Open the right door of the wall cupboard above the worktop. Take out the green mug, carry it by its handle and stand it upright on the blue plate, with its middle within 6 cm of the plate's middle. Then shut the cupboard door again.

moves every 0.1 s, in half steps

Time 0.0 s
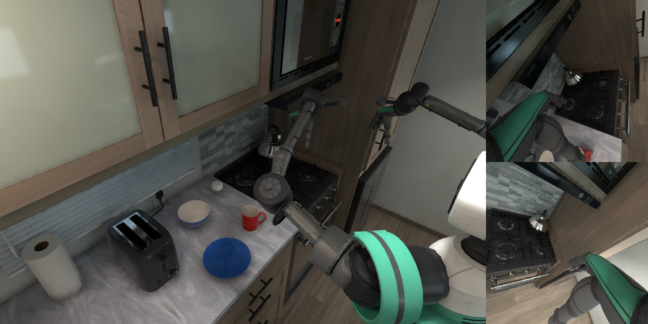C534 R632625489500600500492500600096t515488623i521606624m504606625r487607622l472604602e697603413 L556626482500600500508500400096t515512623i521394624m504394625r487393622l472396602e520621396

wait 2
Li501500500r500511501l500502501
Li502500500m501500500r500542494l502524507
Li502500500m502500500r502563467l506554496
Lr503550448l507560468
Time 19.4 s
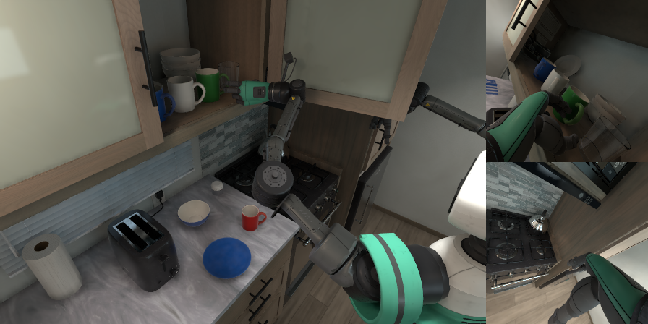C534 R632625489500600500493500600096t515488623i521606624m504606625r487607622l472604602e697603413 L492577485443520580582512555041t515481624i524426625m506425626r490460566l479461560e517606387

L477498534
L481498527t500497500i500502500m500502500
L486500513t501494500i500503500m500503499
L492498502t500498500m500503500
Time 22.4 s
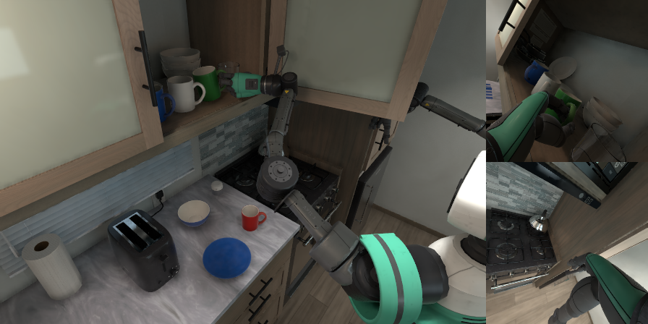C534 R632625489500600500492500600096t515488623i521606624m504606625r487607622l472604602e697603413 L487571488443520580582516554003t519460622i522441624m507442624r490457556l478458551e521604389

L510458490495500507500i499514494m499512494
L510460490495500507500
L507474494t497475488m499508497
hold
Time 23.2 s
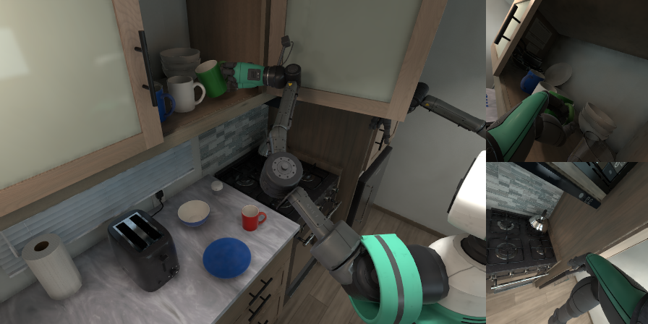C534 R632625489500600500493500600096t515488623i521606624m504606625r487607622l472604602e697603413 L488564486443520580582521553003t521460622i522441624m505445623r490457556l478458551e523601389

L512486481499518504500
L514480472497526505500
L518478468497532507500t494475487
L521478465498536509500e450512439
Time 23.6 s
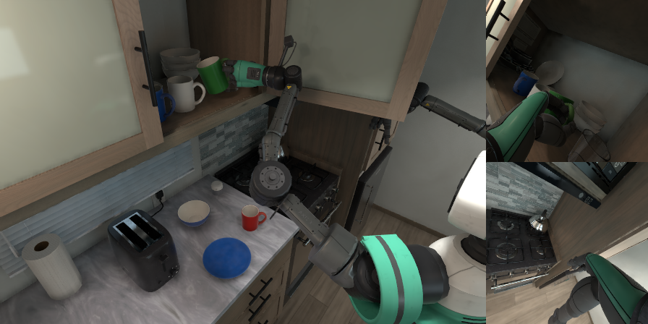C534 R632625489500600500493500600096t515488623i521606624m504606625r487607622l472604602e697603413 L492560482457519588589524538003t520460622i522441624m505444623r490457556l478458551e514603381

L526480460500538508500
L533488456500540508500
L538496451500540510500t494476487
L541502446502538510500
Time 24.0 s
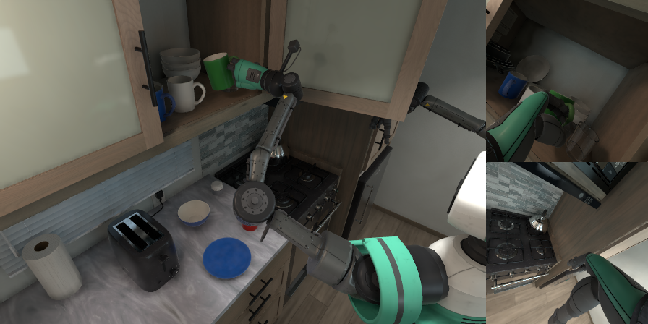C534 R632625489500600500493500600096t515488623i521606624m504606625r487607622l472604602e697603413 L499558474482518597595530512003t520460622i522441624m505444623r490457556l478458551e504608368

L543504444502538510500
L545506445502540510500
L545506445502540510500t493476488m501508497
L544508447500540508500
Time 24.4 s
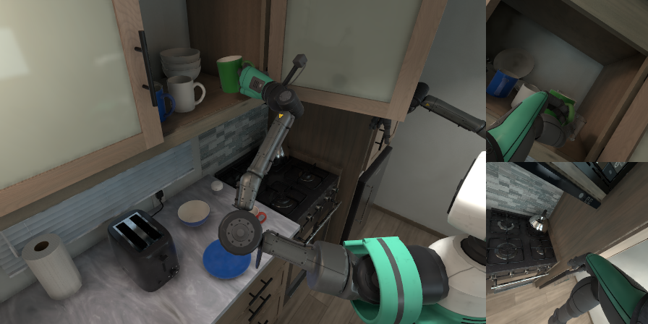C534 R632625489500600500492500600096t515488623i521606624m504606625r487607622l472604602e697603413 L509560462508515598593535487003t519460622i522441624m506444623r490457556l478458551e497617355

L544510447500540508500
L545524443502538508500
L542542440502532508500
L532568440501520506500
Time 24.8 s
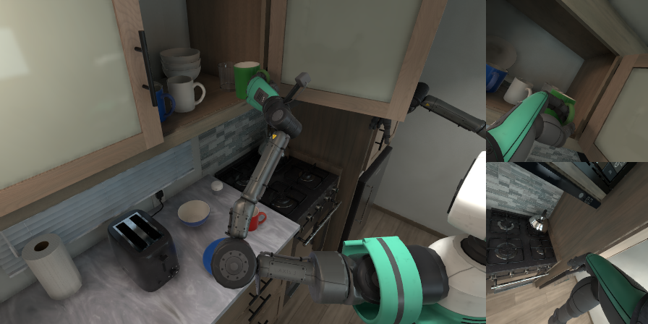C534 R632625489500600500493500600096t515488623i521606624m504606625r487607622l472604602e697603413 L519565451532516593584540464003t518460622i522441624m507443624r490457556l478458551e494626342

L523588446501510504500
L516602453500506502500e509570418
L512606461500508500500e517570419
L501608477498516500500t493476488e523566419
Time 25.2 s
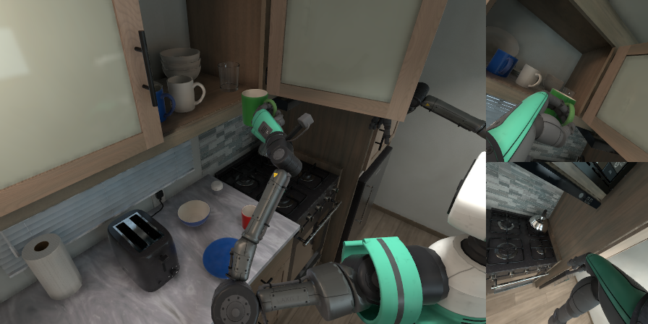C534 R632625489500600500492500600096t515488623i521606624m504606625r487607622l472604602e697603413 L524585440538515591582541459003t518460622i522441624m507443624r490457556l478458551e496640325

L489610496498524500500e529552424
L480616512498532502500
L477608517498536502500
L481578514500526500500
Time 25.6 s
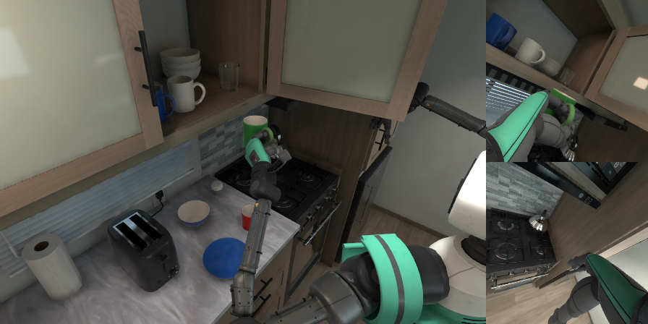C534 R632625489500600500493500600096t515488623i521606624m504606625r487607622l472604602e697603413 L522608440556517581571541442003t518460622i522441624m507443624r490457556l478458551e501646311

L486544509500514500500
L493528504500510502500
L495524503500510502500
L491522504
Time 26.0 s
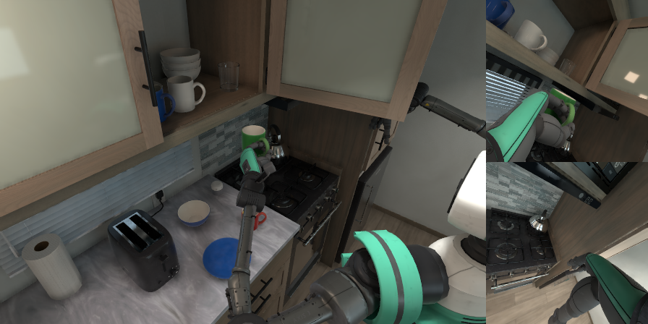C534 R632625489500600500492500600096t515488623i521606624m504606625r487607622l472604602e697603413 L520616441563516576565541436003t518460622i522442624m507443624r490457556l478458551e501635307

L491524506502508500500e503408505
L495526507502510500500e503422512
L499528506500512502500e499452516
L490548508502514502500t492476488e491484526
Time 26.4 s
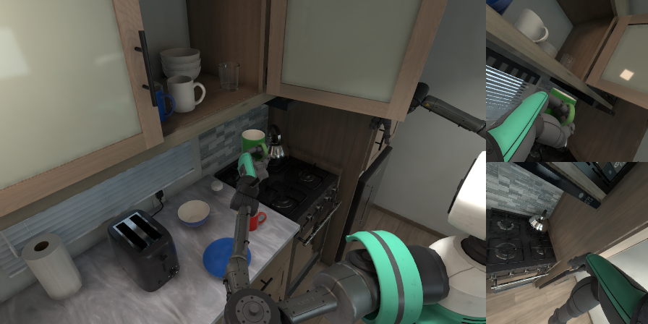C534 R632625489500600500493500600096t515488623i521606624m504606625r487607622l472604602e697603413 L519622443568516571561541432003t518460622i522442624m507443624r490457556l478458551e502621309

L479584509502520500500e484492540
L475608499500518500500e485500534
L472612484
L471606471500496502500
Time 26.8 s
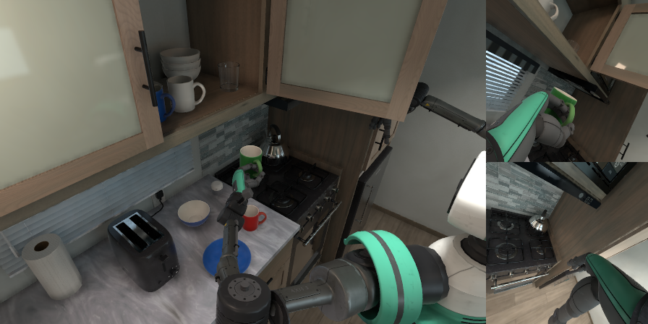C534 R632625489500600500493500600096t515488623i521606624m504606625r487607622l472604602e697603413 L514642442576516564554541426003t517460622i522442624m507443624r490457556l478458551e499621316

L474604465500490502500
L476602464502488502500
L474604465500488500500
L472604467500488500500
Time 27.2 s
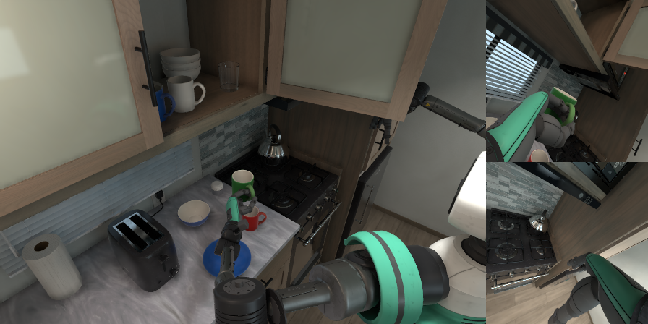C534 R632625489500600500493500600096t515488623i521606624m504606625r487607622l472604602e697603413 L508664435570515570559541431003t516460622i522442624m507443624r490457556l478458551e498624317

L472604467500488502500
L472604465500488502500
L472604465500488502500
L476604466500488500500
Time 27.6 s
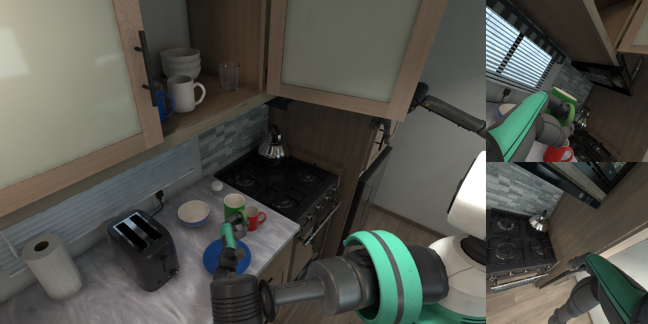C534 R632625489500600500493500600096t515488623i521606624m504606625r487607622l472604602e697603413 L501686428564516575565541436003t517460622i522442624m507443624r490457556l478458551e496629324

L479604468502486500500
L484604475502478500500
L493600485500470502500
L501586494500468502500
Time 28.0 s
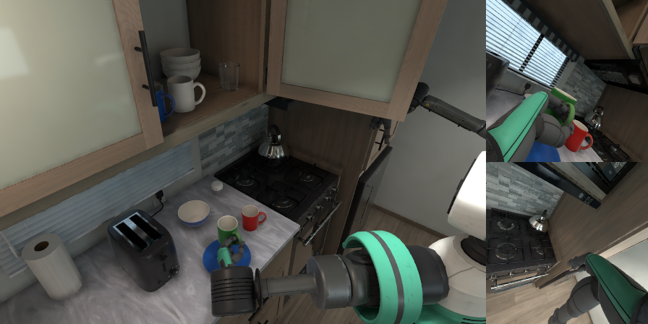C534 R632625489500600500493500600096t515488623i521606624m504606625r487607622l472604602e697603413 L497708423552515584574541447003t516460622i522442624m507443624r490457556l478458551e494639336

L505568497500470500500
L506550499500476500500
L506538499500482502500
L504522499500488502500
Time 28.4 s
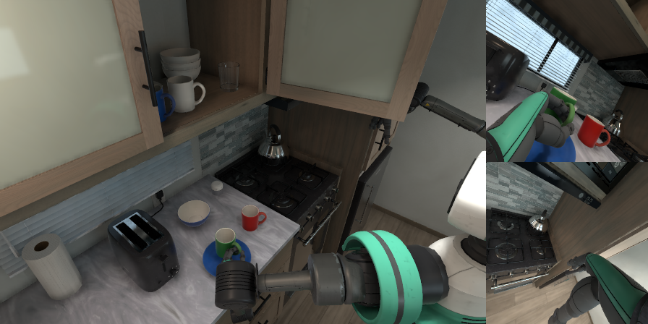C534 R632625489500600500493500600096t515488623i521606624m504606625r487607622l472604602e697603413 L497720423536516592582541461003t516460622i522442624m507443624r490457556l478458551e495648344

hold
hold
hold
Lt495476488i499513495
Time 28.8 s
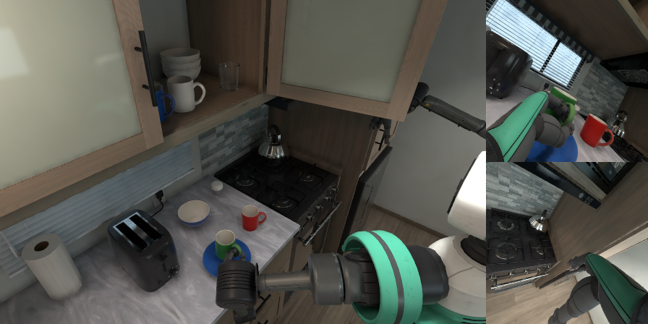C534 R632625489500600500493500600096t515488623i521606624m504606625r487607622l472604602e697603413 L497721423534516593583541463003t516460622i522442624m507443624r490457556l478458551e496649345

L500498500
L502496502
hold
hold
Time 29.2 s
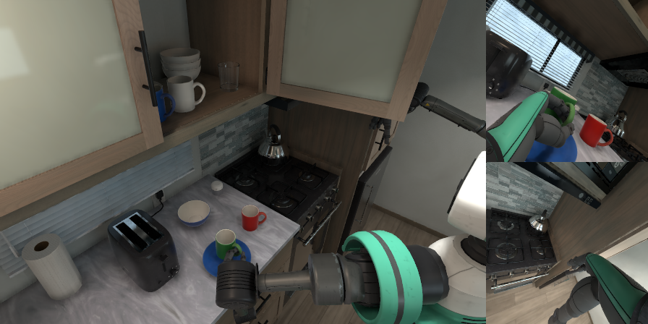C534 R632625489500600500493500600096t515488623i521606624m504606625r487607622l472604602e697603413 L497721423534516593583541463003t516460622i523442624m507443624r490457556l478458551e496648345

hold
hold
L501502496
L503506493498500502500
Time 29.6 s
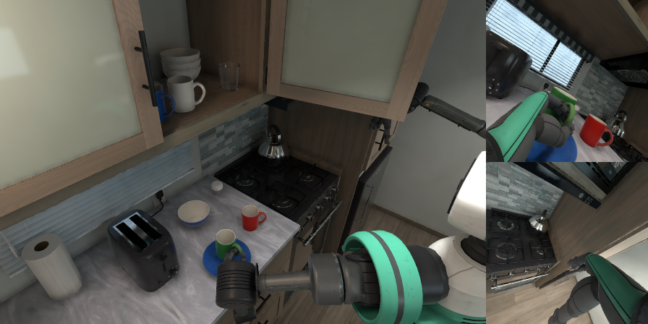C534 R632625489500600500493500600096t515488623i521606624m504606625r487607622l472604602e697603413 L498721423534516593583541463003t516460622i523442624m507443624r490457556l478458551e496649345

L503508493
L503508493497500503500
L503508493
L502508491497500503500
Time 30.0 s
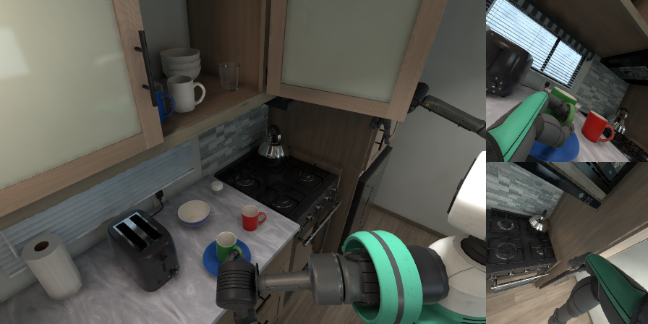C534 R632625489500600500493500600096t515488623i521606624m504606625r487607622l472604602e697603413 L498723421534518592583541462003t517460622i523442624m507443624r490457556l478458551e496649345

L503506493
L503506493498500502500
L503506495498500502500
L501508496
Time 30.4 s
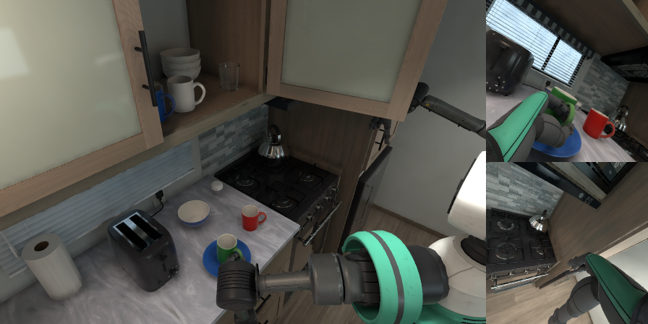C534 R632625489500600500493500600096t515488623i521606624m504606625r487607622l472604602e697603413 L498725420533521592583541461003t516460622i523442624m507443624r490457556l478458551e496650345

L502510498
L502510500
L502508500
L500506500
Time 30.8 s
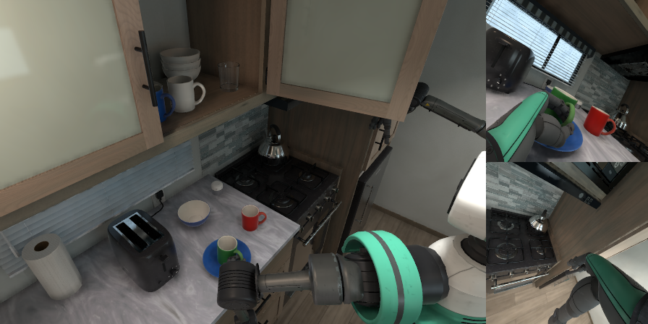C534 R632625489500600500493500600096t515488623i521606624m504606625r487607622l472604602e697603413 L499728420534521592583540461003t516460622i523442624m507443624r490457556l478458551e496651347

L500506500
L500506500
L500506500
hold
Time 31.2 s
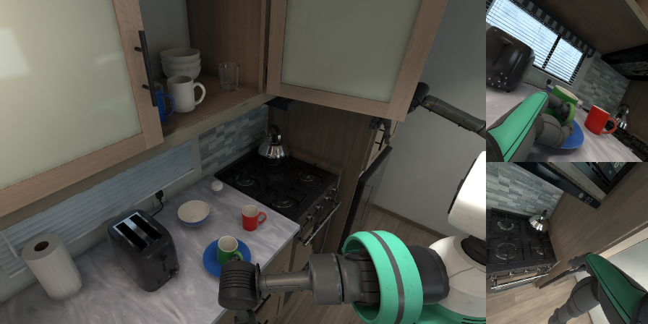C534 R632625489500600500493500600096t515488623i521606624m504606625r487607622l472604602e697603413 L498729420533521592582541461003t516460622i523442624m507442624r490457556l478458551e497653348

L500500500t497476488i499512495m498511495
hold
hold
L498496500499500494500
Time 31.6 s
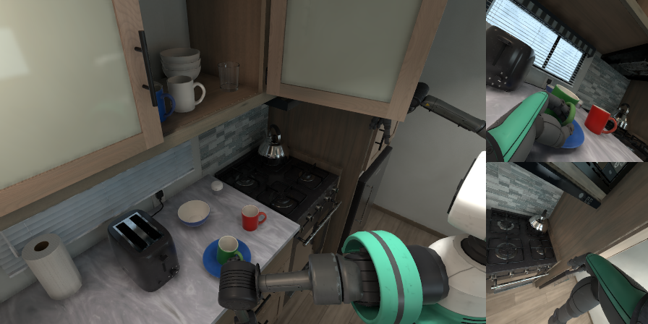C534 R632625489500600500493500600096t515488623i521606624m504606625r487607622l472604602e697603413 L498729420533521592583541461004t516460622i524443624m506442625r490457556l478458551e497653348

L494494499497500486500
L492494500494500483500
L494496499494500483500t498482492i498508497m500508496
Lt499494498i499503499m500503499
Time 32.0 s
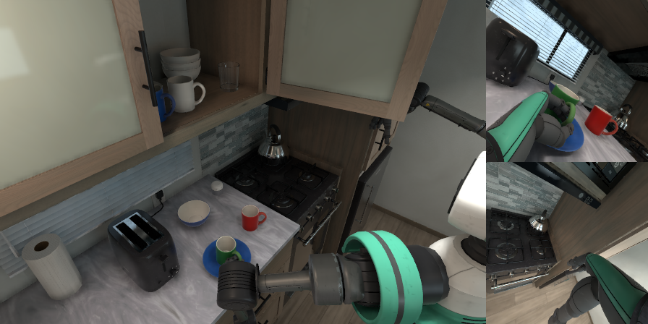C534 R632625489500600500493500600096t515488623i521606624m504606625r487607622l472604602e697603413 L497728420536520591587530460004t516460622i524443624m506441625r490457556l478458551e496650346

L500498500499500496500t500501500i500499500m499500500
L500500500t500501500i501499500m499499500
L500500500t500502500i501499500
hold
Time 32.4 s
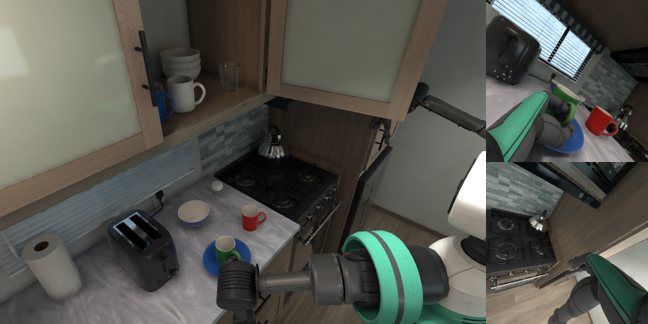C534 R632625489500600500493500600096t515488623i521606624m504606625r487607622l472604602e697603413 L497728420536520591587528460008t516462622i524440625m506439625r490457556l478458551e496650345

Lt499503500i500498500m500498500
L504500499497496497500i500497499m500497499
L507500496496490493500i500497499m500497499
L509498496496486493500t500507501i500493500m500494499r500502504l500502504
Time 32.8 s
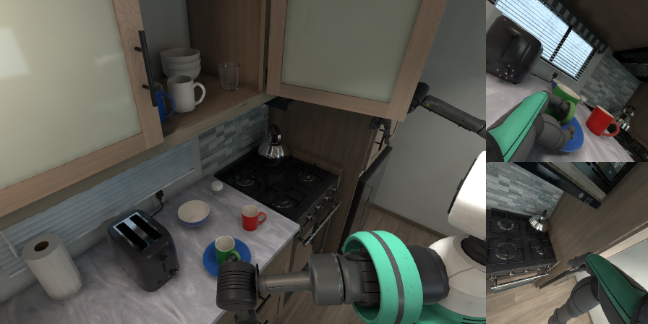C534 R632625489500600500493500600096t515488623i521606624m504606625r487607622l472604602e697603413 L497728420533520592589525462014t515465622i524437624m506436625r490457556l478458551e496649345

L507498496494486493500t500507502i499492501m501494500r500501504l500501503
L505498495494490493500t500508501i499493501m501494500r500502507l501502507
L501498494497492495500t500505501i500499501m500499501r500500504
L495500489r500499503l500500505
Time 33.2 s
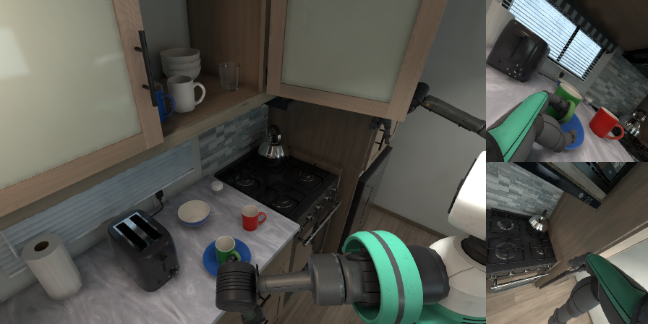C534 R632625489500600500493500600096t515488623i521606624m504606625r487607622l472604602e697603413 L498728419527522594593520469030t515474624i523429625m507429625r490459563l479461557e495648344

L488500480m500502500r500500502l500500505
L481500467i500501500l500500505
L474498456m500501500
L468492448r500501501
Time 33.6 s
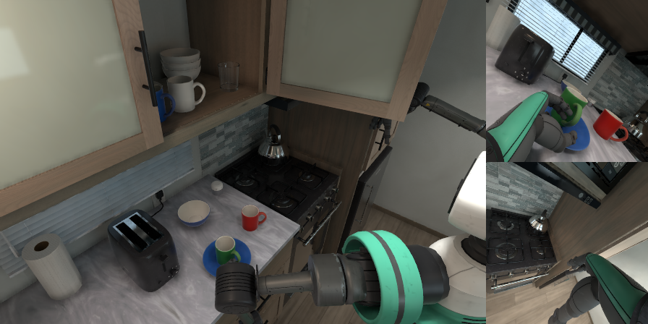C534 R632625489500600500493500600096t515488623i521606624m504606625r487607622l472604602e697603413 L495728413526522594593520469029t515475624i524431625m506431625r490459565l479461563e495646341

L468488446l500500499
L480490463l501501497
L493494485
L500498500l500500498
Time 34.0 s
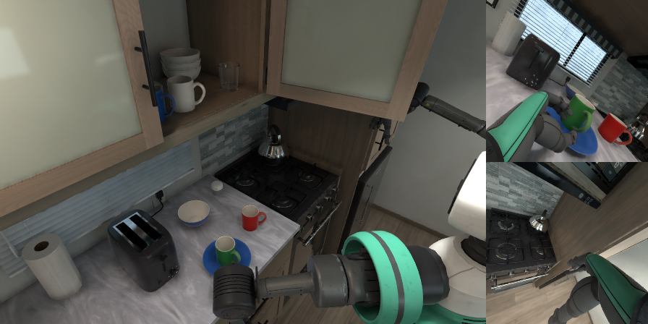C534 R632625489500600500493500600096t515488623i521606624m504606625r487607622l472604602e697603413 L490726405526522594593520469029t515475624i524431625m506431625r490460566l479462561e494643338

hold
hold
hold
hold
L500502500
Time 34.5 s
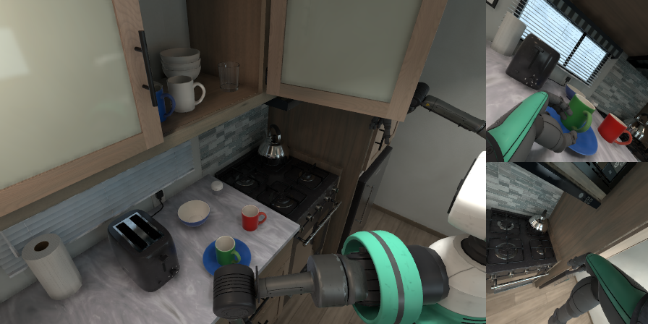C534 R632625489500600500493500600096t515488623i521606624m504606625r487607622l472604602e697603413 L490726406526522594593520469029t515475624i524431625m506431625r490460566l479461560e495644338

hold
L500500500
hold
hold
L499454496i500501500m500501500
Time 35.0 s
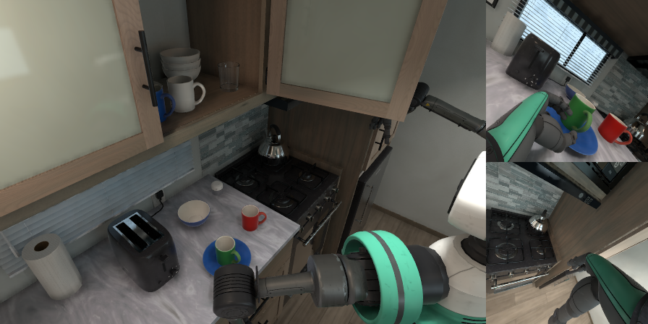C534 R632625489500600500493500600096t515488623i521606624m504606625r487607622l472604602e697603413 L490726406526522594593520469029t515475624i524431625m506431625r490460566l479461560e495644338

L499408496i499500500m500501500
L504384499504500501500t500495499i500502499m500502499l500500499e506414423
L513388505510502500500t500499500i500501500m500501500l501500500
L530402524520502500500t500496500i500502500m500502500
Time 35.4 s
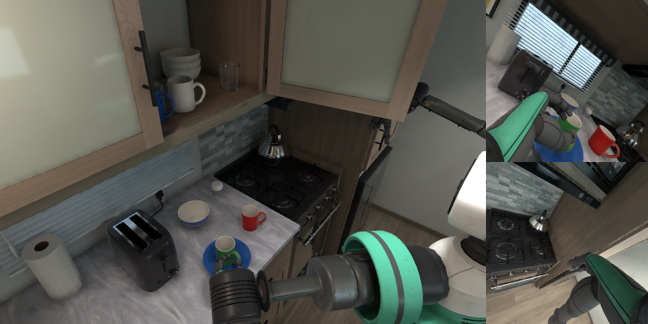C534 R632625489500600500493500600096t515488623i521606624m504606625r487607622l472604602e697603413 L491706406526519595593521470025t515472624i524433625m506433625r490460566l479461559e495628325

L547420545529502502500t501493498i500504499m500504499r500500497l500499498
L558436561537502502500t500501500i500500501m500499500r500500501l499500500
L562444566539502502500i500499501r500500501l500500501
L564448568539502502500
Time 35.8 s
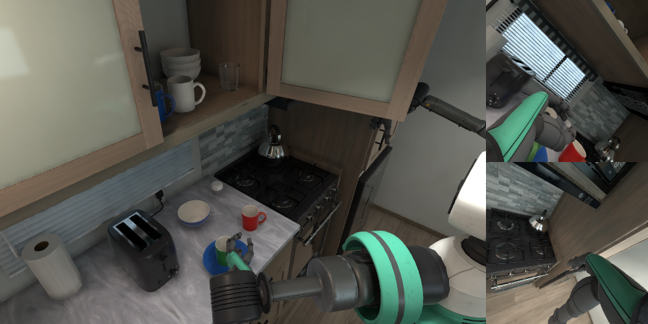C534 R632625489500600500493500600096t515488623i521606624m504606625r487607622l472604602e697603413 L502690417527497596593528475023t515472624i524433626m506433625r490460566l478461559e495631328

L565448566541502501500
L567446565541502501500
L565446566539502502500
L565446566539502502500
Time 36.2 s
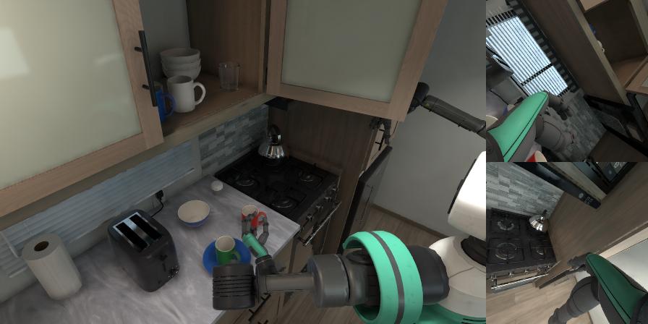C534 R632625489500600500493500600096t515488623i521606624m504606625r487607622l472604602e697603413 L516678431529470591592536483026t515473624i524433626m506432625r490460566l479461560e494642341

L563446566539502502500
L563442566539502500500e521538586
L562434566538504498500
L557426563537508492500
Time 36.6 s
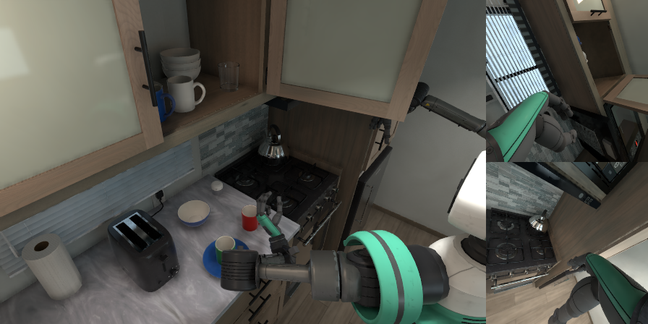C534 R632625489500600500492500600096t515488623i521606624m504606625r487607622l472604602e697603413 L529665444530446578592539492026t515473624i524433626m506432625r490460566l479461560e498650359

L552422558534510488500
L547416555532512487500
L546412553530512487500e531504565
L546412553530512487500e536498570
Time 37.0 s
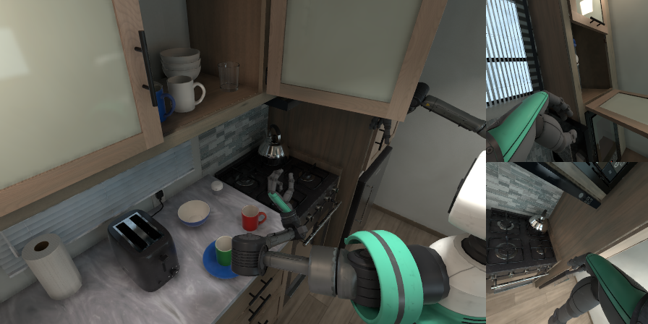C534 R632625489500600500493500600096t515488623i521606624m504606625r487607622l472604602e697603413 L539647455530426560594533493026t515473624i524433626m506432625r490460566l479461560e504653372

L547412555532512487500e541506567
L547412555532512485500e549514563
L547414555530512485500
L547412555530512487500
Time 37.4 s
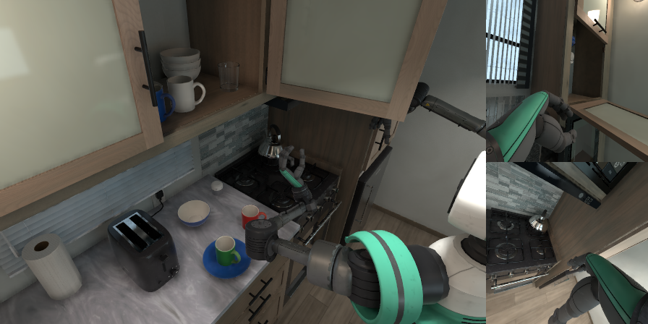C534 R632625489500600500493500600096t515488623i521606624m504606625r487607622l472604602e697603413 L549628466526412539597525492026t515473624i524433626m506432625r490460566l479461560e514654386

L546412553528510488500
L548410553520506488500e570478567
L548410553510502488500e566470557
L548410551497496488500e560468548
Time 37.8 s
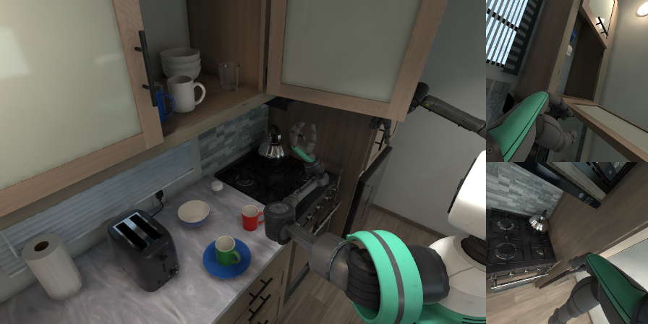C534 R632625489500600500493500600096t515488623i521606624m504606625r487607622l472604602e697603413 L559610477519405523598517490026t515473624i524433626m506432625r490460566l479461560e529651400

L548410549487492488500e553466538
L548410549481490490500e552464532
L548408549479488490500e558458530
L548410549477486491500e566454531
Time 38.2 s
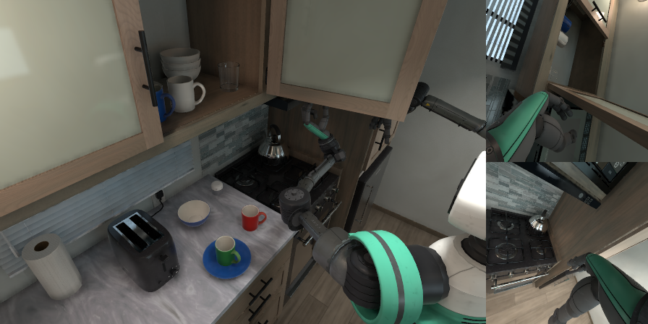C534 R632625489500600500493500600096t515488623i521606624m504606625r487607622l472604602e697603413 L568591488510406533600509496026t515473624i524433626m506432625r490460566l479461560e541643408

L545414546478488493500
L529446529485492495500
L511480512
hold
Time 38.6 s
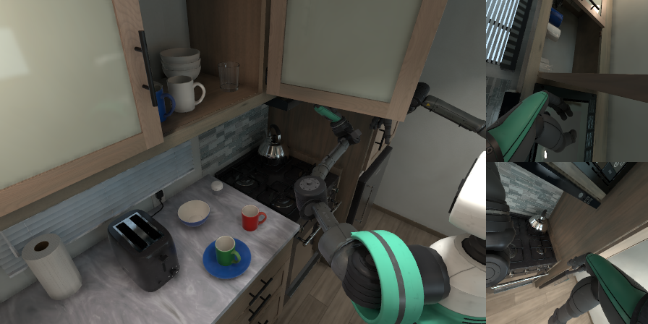C534 R632625489500600500493500600096t515488623i521606624m504606625r487607622l472604602e697603413 L575579495504409542600505501026t515473624i524433626m506432625r490460566l479461560e551637412

L496500499
hold
hold
L498500470494492501500
